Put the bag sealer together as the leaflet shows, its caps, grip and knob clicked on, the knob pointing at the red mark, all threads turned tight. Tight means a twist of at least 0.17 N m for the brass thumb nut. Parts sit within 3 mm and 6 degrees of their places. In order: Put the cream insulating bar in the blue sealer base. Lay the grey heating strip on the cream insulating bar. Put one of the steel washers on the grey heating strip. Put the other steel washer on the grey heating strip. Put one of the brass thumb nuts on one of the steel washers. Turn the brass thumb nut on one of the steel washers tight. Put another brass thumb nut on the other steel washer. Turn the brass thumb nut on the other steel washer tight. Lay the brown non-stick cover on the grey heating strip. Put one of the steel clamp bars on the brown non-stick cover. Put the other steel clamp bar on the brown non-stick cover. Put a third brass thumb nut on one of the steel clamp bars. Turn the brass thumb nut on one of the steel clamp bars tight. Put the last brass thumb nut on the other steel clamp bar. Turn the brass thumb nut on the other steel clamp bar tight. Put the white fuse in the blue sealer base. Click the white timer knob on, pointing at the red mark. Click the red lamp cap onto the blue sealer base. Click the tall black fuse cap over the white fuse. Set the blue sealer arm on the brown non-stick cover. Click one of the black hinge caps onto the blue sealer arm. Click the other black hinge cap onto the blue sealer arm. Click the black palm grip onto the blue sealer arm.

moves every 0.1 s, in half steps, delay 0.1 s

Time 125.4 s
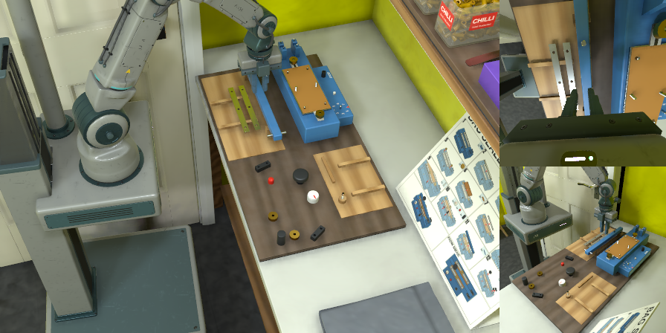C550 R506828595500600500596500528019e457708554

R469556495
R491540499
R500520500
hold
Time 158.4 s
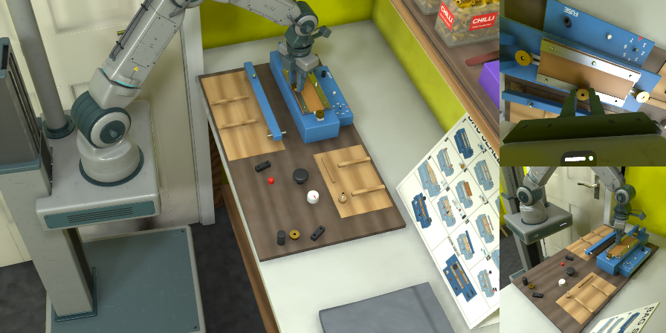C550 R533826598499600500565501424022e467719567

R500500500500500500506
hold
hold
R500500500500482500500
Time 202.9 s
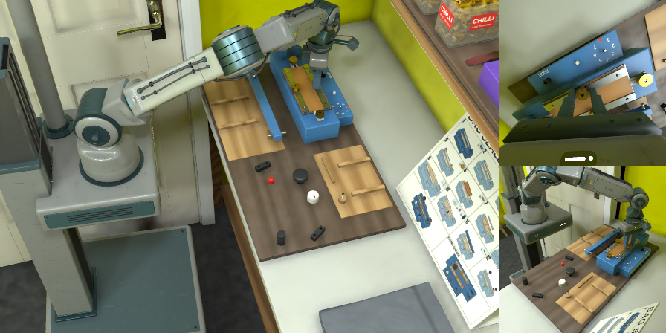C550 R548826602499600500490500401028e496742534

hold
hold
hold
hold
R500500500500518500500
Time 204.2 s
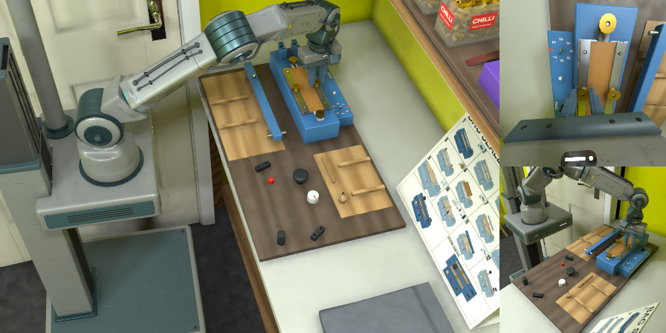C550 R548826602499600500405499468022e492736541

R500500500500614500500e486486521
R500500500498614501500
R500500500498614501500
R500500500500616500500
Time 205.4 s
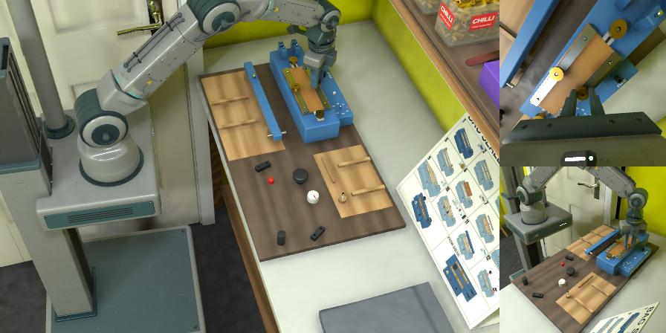C550 R548826602499600500555500584022e482729557

R500500500498614501500
R500500500498614501500
R500500500498614501500
R500500500500614500500
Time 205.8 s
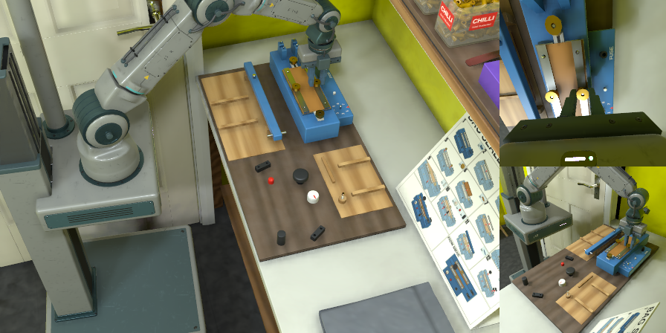C550 R548826602499600500599501516022e479728564

R500500500500616500500e488502523
R500500500498604501500
R500500500498584501500
R500500500500554500500
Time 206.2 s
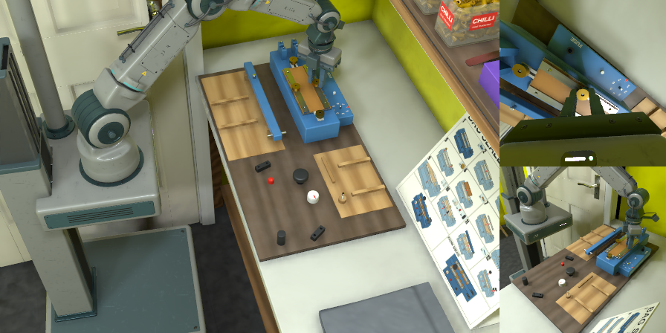C550 R548826602499600500580501440022e476729569

R500500500499526498500
hold
R500500500500500500500
hold
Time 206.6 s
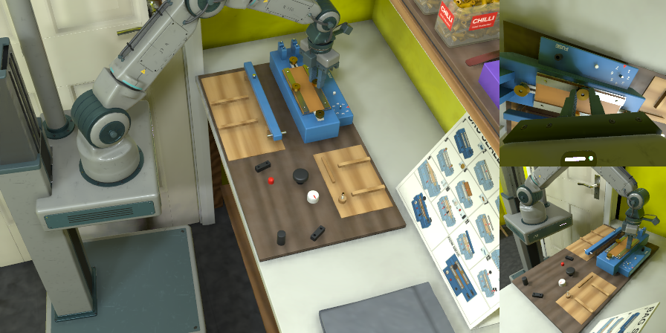C550 R548826602499600500563501422022e475729571

hold
R500500500500500500510
R500500500500500500506
hold
hold
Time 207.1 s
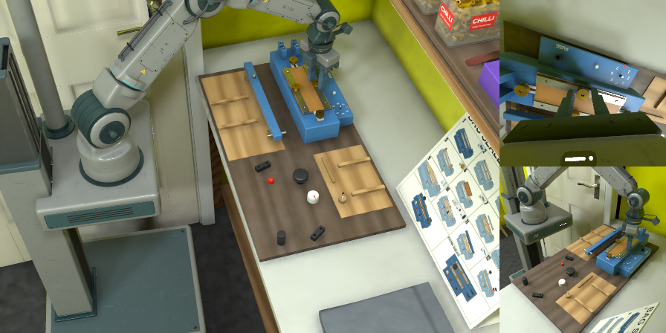C550 R548826602499600500563501422028e475729571

R500498500500482500500
R500498500500448500500
R499500498500416500500
R499500498500398500500
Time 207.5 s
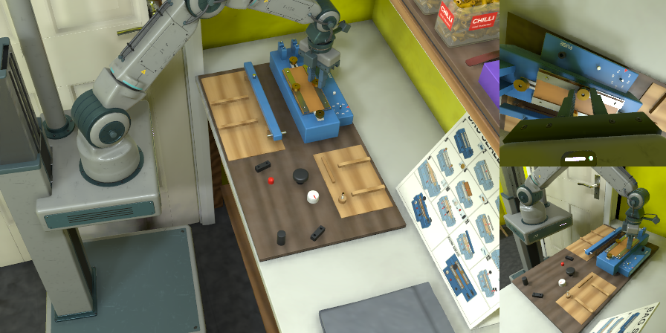C550 R548826602499600500575501434028e476729570

R500500500500390500500
R500500500500386500500
R500500500500386500500
R500500500501386502500e518500465
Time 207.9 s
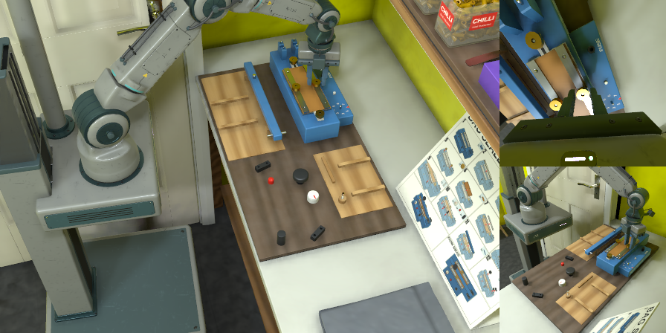C550 R548826602499600500600501505028e478728565

R500500500501386502500
R499502498500386500500
R498500501500386500500
R500498500500386500500
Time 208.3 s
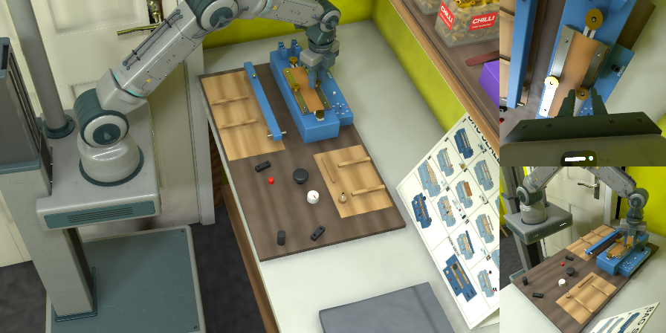C550 R548826602499600500564501576028e482729559

R502500499501386502500
R499502498501386502500
R500500500500386500500e519510467
R500500500500386500500
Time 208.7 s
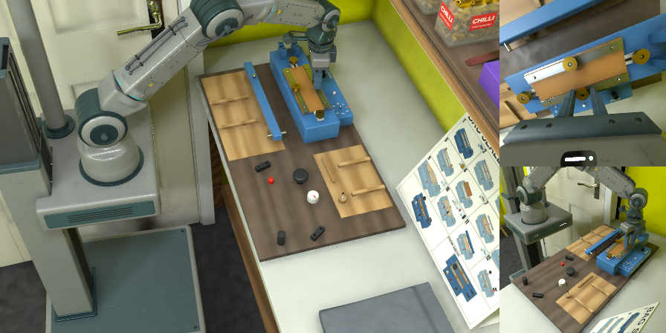C550 R548826602499600500487500599028e485730553

R500500500500386500500
R500500500500386500500
R499500498501384502500
R501500497501386502500
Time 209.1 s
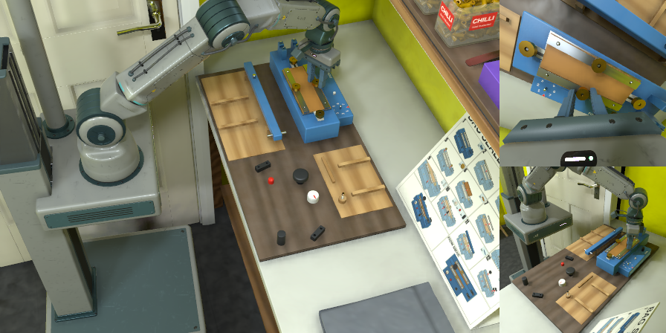C550 R548826602499600500419500558028e488732547

R502500499500386500500
R498500501500386500500
R498500501500386500500e518522471
R500500500500386500500
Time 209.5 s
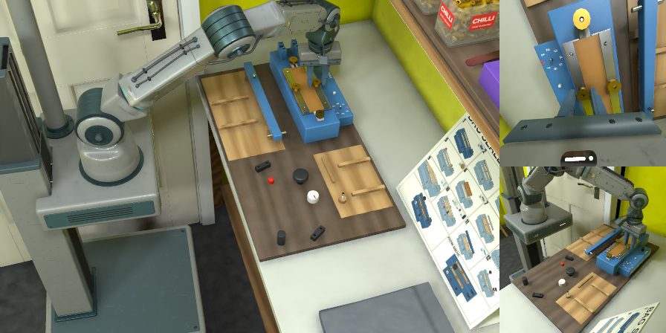C550 R548826602499600500402499479028e492735542

R502500499502386499500
R500500500500386500500
R499500498500396500500
R500500500501416502500
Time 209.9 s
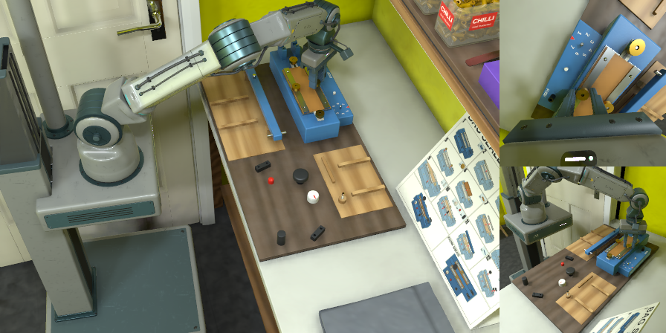C550 R548826602500600500449500414028e495740536

R500500500501446502500
R500500500500474500500
hold
hold
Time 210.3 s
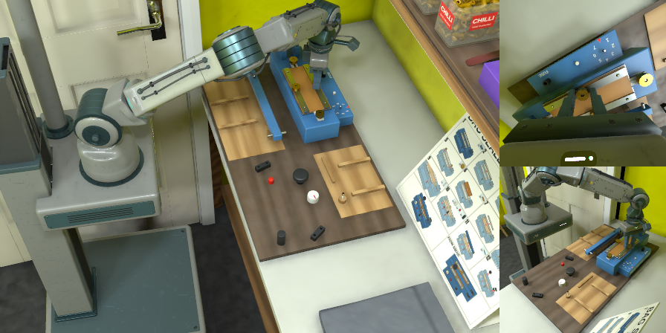C550 R548826602499600500490500401028e497742534

R500500500
R500500500500502500472
hold
hold
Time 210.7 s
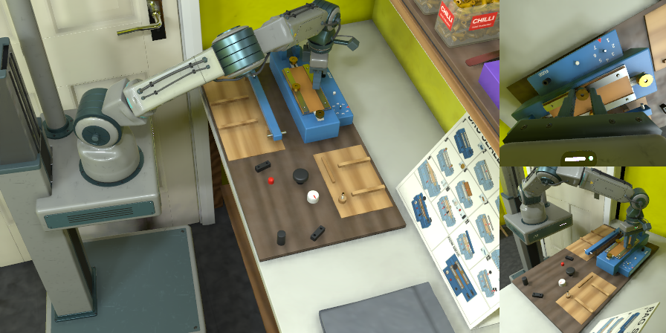C550 R548826602499600500490500401022e496742535

R500500500500500500500
R500500500500518500500
R500500500500552500500
R500500500500582500500e491486511
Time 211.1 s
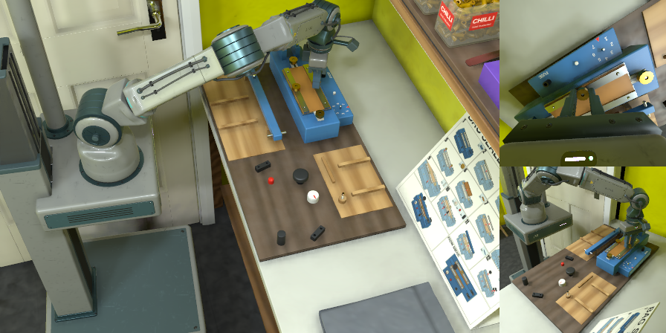C550 R548826602499600500480500402022e496742535

R500500500500602500500
R500500500500610500500
R500500500500614500500
R500500500498614501500e486484521
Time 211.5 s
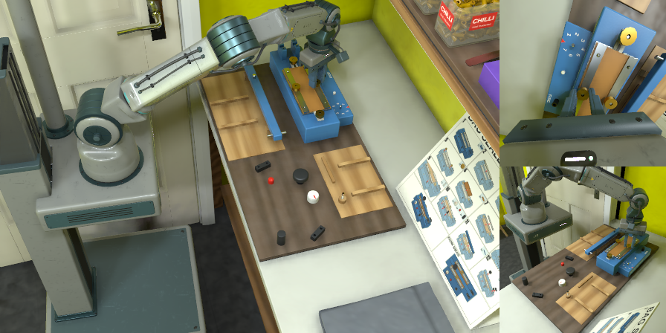C550 R548826602499600500426500433022e494738538

R500500500498614501500
R500500500498614501500
R500500500500614500500
R500500500500614500500
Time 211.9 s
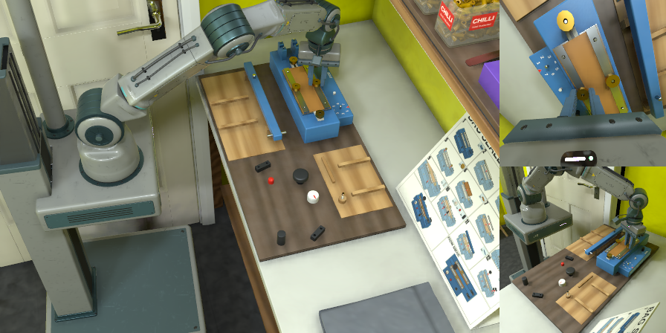C550 R548826602499600500402499519022e491735543

R500500500500616500500
R500500500498616501500
R500500500498614501500
R500500500498614501500e487492523
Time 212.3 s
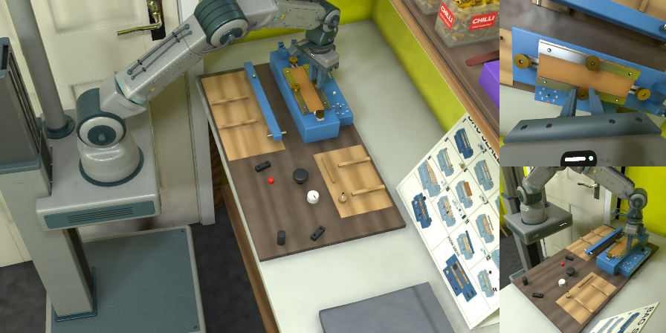C550 R548826602499600500448499585022e487731549

R500500500499614498500
R500500500499614498500
R500500500500614500500
R500500500500614500500
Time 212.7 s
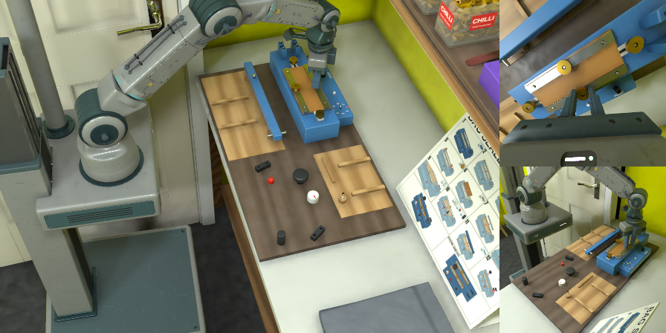C550 R548826602499600500527500596022e484729554

R500500500500614500500
R500500500498614501500
R500500500498614501500
R500500500500616500500e487500523
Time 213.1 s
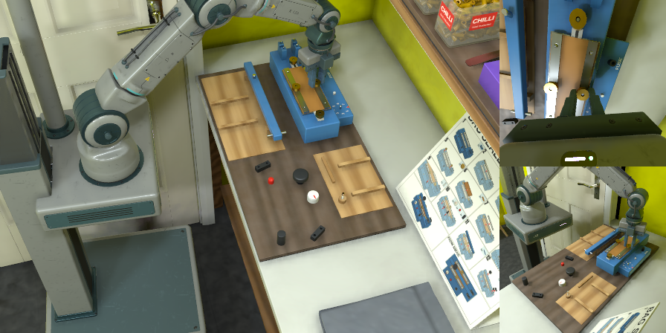C550 R548826602499600500589501546022e480728561

R500500500500616500500
R500500500500614500500
R500500500500614500500
R500500500500602500500
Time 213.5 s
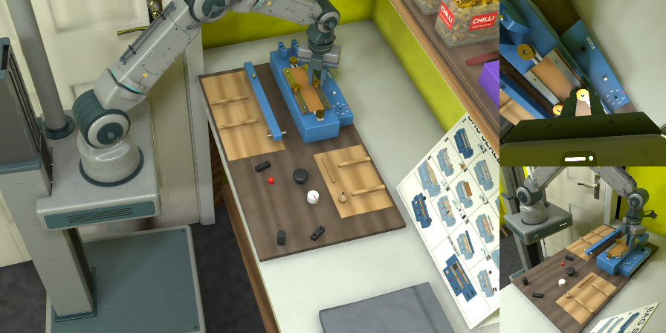C550 R548826602499600500594501465022e477729566

R500500500498584501500
R500500500498556501500
hold
R500500500500506500500
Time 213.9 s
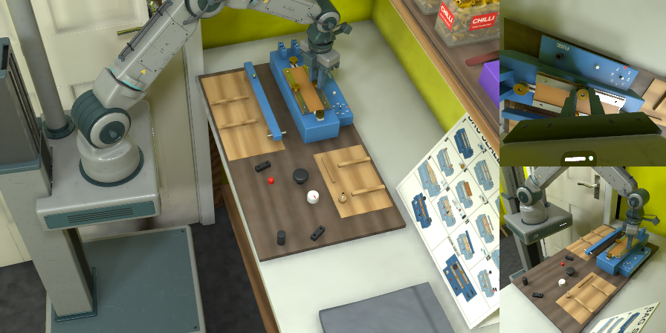C550 R548827602499600500563501423022e475729571

hold
hold
R500500500500500500510
R500500500500500500506
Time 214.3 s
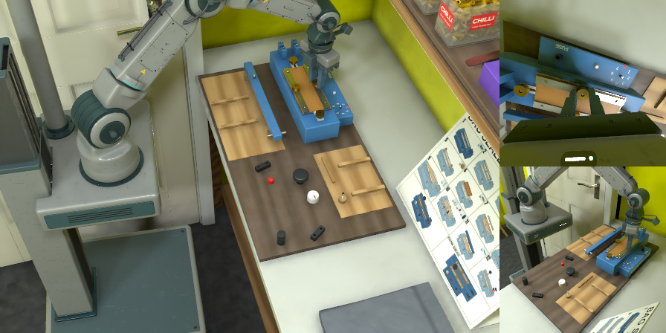C550 R548827602499600500563501422022e475729571

hold
hold
R499500498500480500500
R499500498500448500500
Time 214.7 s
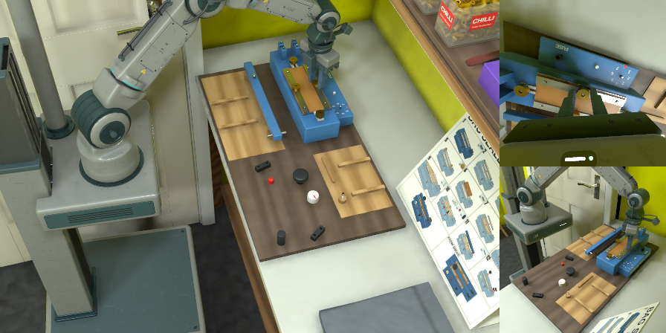C550 R548827602499600500564501423028e475729571

R499498498500418500500
R500498500500398500500
R500500500500388500500e516496465
R500500500502384499500
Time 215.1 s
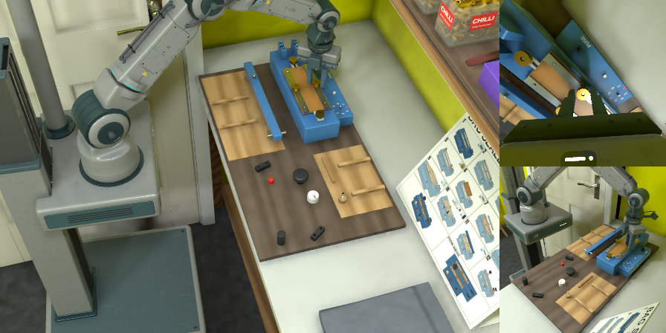C550 R548826602499600500597501474028e477729568

R499500498502384499500
R498500501500384500500
R500500500500384500500
R500500500500386500500
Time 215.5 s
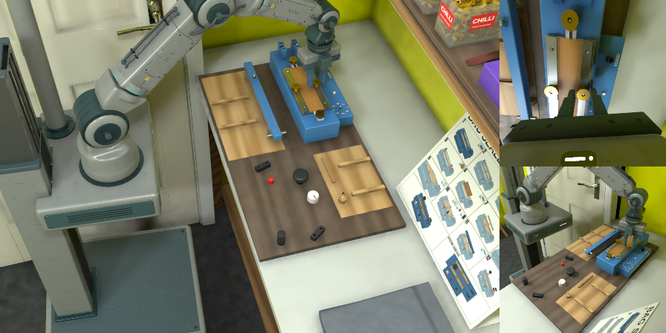C550 R547826602499600500584500555028e480728561

R500500500500386500500
R500502500500384500500
R502500499500384500500
R499500498500384500500e521510468
